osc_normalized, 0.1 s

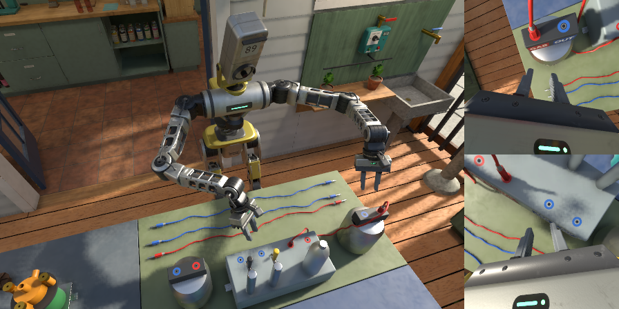R 586 -100 137, 38 22 -90, 67 -73 11, 34. L 579 365 232, 41 -3 -91, -49 -85 -20, 34. Base. Camera 999 -290 1016, -67 19 -72, 28 96 -1

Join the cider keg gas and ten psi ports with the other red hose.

[-0.036, -0.155, -0.012, -0.140, 0.081, 0.072, 0.38, -0.057, -0.008, -0.062, 0.123, 0.102, -0.085, 0.38, 0.000, 0.000, 0.000]
